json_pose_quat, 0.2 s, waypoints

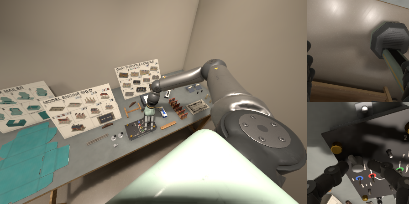R 498 -236 59, 6 28 -96, -94 34 5, 27, tips 0 -23 144, 23 95 136, 0 22 146, -23 96 135. L 317 483 384, 0 0 -100, 0 -100 0, 126, tips 0 76 145, 23 -74 147, 0 -74 147, -23 -74 147. Base. Head -34 49. Camera 118 -45 743, 54 -37 -75, -57 -82 0
{"right": {"position": [0.498, -0.236, 0.059], "rotation": [0.104, -0.564, 0.813, 0.100], "gripper": 0.027, "thumb": [0.000, -0.023, 0.144], "index": [0.023, 0.095, 0.136], "middle": [0.000, 0.022, 0.146], "ring": [-0.023, 0.096, 0.135]}, "left": {"position": [0.317, 0.483, 0.384], "rotation": [0.001, 1.000, 0.000, -0.001], "gripper": 0.126, "thumb": [0.000, 0.076, 0.145], "index": [0.023, -0.074, 0.147], "middle": [0.000, -0.074, 0.147], "ring": [-0.023, -0.074, 0.147]}, "base": [0.000, 0.000, 0.000], "head": [-0.602, 0.851]}

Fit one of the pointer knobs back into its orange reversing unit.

{"right": {"position": [0.498, -0.236, 0.062], "rotation": [0.032, -0.592, 0.804, 0.044], "index": [0.023, 0.101, 0.130], "middle": [0.000, 0.022, 0.147], "ring": [-0.023, 0.102, 0.130]}}
